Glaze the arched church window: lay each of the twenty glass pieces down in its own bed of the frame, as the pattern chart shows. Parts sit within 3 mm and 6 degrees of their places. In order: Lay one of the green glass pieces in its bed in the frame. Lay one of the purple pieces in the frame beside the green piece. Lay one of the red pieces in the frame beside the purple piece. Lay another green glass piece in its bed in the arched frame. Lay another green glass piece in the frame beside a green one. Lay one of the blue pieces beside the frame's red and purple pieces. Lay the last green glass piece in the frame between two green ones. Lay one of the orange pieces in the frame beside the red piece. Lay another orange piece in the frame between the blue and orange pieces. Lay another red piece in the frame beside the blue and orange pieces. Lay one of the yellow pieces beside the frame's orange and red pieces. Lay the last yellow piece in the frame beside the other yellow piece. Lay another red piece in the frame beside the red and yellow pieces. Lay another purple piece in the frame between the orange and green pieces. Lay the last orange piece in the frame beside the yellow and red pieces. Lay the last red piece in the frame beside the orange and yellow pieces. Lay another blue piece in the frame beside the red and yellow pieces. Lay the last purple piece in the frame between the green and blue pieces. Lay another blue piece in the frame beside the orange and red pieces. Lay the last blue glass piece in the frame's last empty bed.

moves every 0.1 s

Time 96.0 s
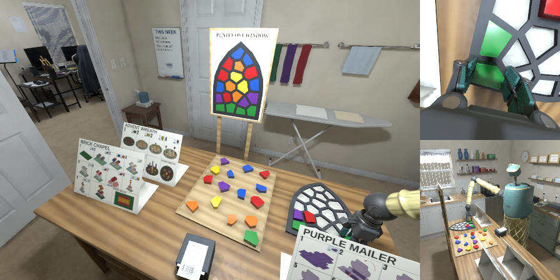C534 R640684337500600500542500591060e667530270 E500533

R499504500
Re502504499
hold
hold
R499501500500500500510
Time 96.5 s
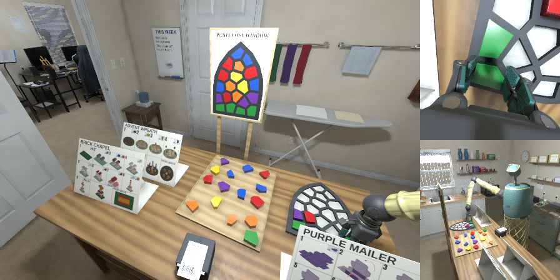C534 R640685337500600500542500591060e668531271 E500533

R499501500500500500506
hold
hold
R499496499
R499491500
